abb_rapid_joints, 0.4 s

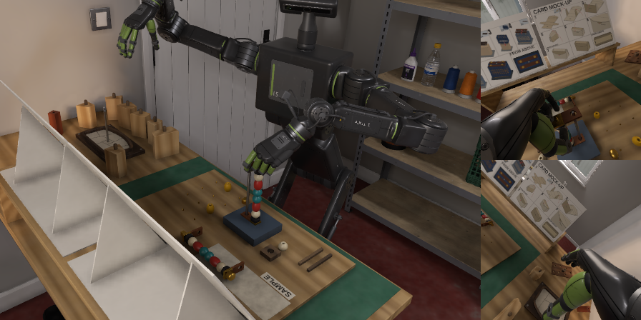R joints 123 71 -76 103 -89 101 -148, 417 -365 402, 0 0 -100, 100 0 0, 96, tips 15 -12 123, 21 106 124, 4 106 125, -13 107 122, -28 104 102. L joints 86 60 -76 113 79 -58 51, 500 156 209, -4 -38 -92, -98 20 -4, 21, tips 17 -21 107, 17 -72 108, 6 -43 68, -10 -42 59, -22 -41 54. Torso joints 426. Base. Camera 1345 712 817, -70 -51 -50, -61 79 5
T_ROB_R: MoveAbsJ [122.8,71.0,-75.6,102.7,-89.0,100.6,-148.4], vmax, fine, tool0;
T_ROB_R: g_MoveTo 96.0;
T_ROB_R: Set_thumb [15.0,-12.0,123.1];
T_ROB_R: Set_index [21.1,105.6,124.2];
T_ROB_R: Set_middle [3.9,106.3,125.3];
T_ROB_R: Set_ring [-12.5,106.7,121.6];
T_ROB_R: Set_little [-28.1,104.4,102.2];
T_ROB_L: MoveAbsJ [86.1,59.5,-75.8,112.6,79.1,-57.8,51.4], vmax, fine, tool0;
T_ROB_L: g_MoveTo 20.9;
T_ROB_L: Set_thumb [16.7,-21.5,106.8];
T_ROB_L: Set_index [16.7,-71.7,107.6];
T_ROB_L: Set_middle [6.1,-42.9,68.5];
T_ROB_L: Set_ring [-9.9,-41.8,59.4];
T_ROB_L: Set_little [-21.9,-40.6,53.8];
Set_torso [425.8];
Set_base [0.0,0.0,0.0];

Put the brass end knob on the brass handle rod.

T_ROB_L: MoveAbsJ [89.5,58.3,-75.2,115.0,78.8,-63.2,52.7], vmax, fine, tool0;
T_ROB_L: g_MoveTo 20.5;
T_ROB_L: Set_thumb [17.0,-22.2,106.0];
T_ROB_L: Set_index [16.6,-72.3,107.5];
T_ROB_L: Set_middle [6.1,-43.5,73.3];
T_ROB_L: Set_ring [-9.9,-41.1,64.7];
T_ROB_L: Set_little [-21.6,-39.8,58.1];
Set_base [0.2,0.1,0.0];
